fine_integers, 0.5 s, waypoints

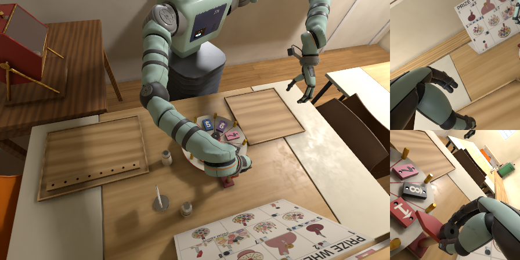R 635 -353 129, 0 0 -100, 41 91 0, 27, tips 12 16 105, 18 56 105, 3 56 105. L 596 43 192, -9 -28 -96, -94 33 -1, 57, tips 13 -4 104, 18 -74 105, 4 -74 105. Base. Camera 684 -635 706, -37 42 -83, 68 73 7
63532,-35339,12878,6508,30713,45,2683,1243,1639,10452,1790,5564,10534,338,5601,10508,59573,4258,19178,16676,-23616,2613,5744,1272,-421,10425,1768,-7422,10503,372,-7430,10541,0,0,0

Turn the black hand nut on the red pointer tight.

63442,-35432,12807,9648,29890,55,988,1355,2834,10248,1702,4619,10364,339,5243,10437,59579,4262,19176,16680,-23620,2609,5787,1283,-416,10424,1764,-7441,10502,376,-7449,10543,-12,-7,-2
